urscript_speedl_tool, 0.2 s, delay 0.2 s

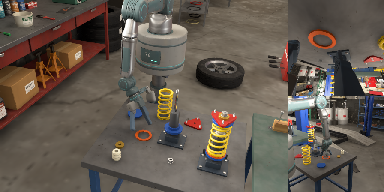R 52 912 1197, 49 77 -41, 77 -15 62, 90. Base. Camera 972, 2 53 85, 100 -3 0

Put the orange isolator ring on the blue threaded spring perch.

speedl(in_tool([0.028, -0.012, 0.076, 0.00, 0.00, 0.00]), a=5)
rq_move(0)
set_base([0.000, 0.000, 0.00])
